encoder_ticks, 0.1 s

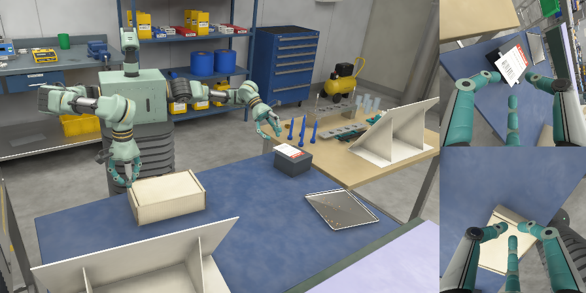R joints 111 17 -101 65 -108 112 7, 597 -106 149, 4 0 -100, -100 -6 -4, 20, tips 0 -18 147, 16 9 146, -15 9 146. L joints 135 116 -111 134 -147 87 11, 377 553 123, 77 24 -59, 55 19 81, 49, tips 0 33 147, 28 -16 146, -28 -17 146. Torso joints 252. Base. Camera 1527 -178 764, -82 33 -47, 36 93 4
3308,2237,894,2792,817,3328,2127,20,0,-18,147,16,9,146,-15,9,146,3586,3370,788,3573,378,3042,2174,49,0,33,147,28,-16,146,-28,-17,146,252,0,0,2048

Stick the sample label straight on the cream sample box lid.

3309,2235,893,2788,818,3330,2124,20,0,-18,147,15,9,147,-15,9,146,3587,3435,726,3576,356,2959,2158,50,0,33,147,28,-16,146,-29,-17,146,251,0,0,2048
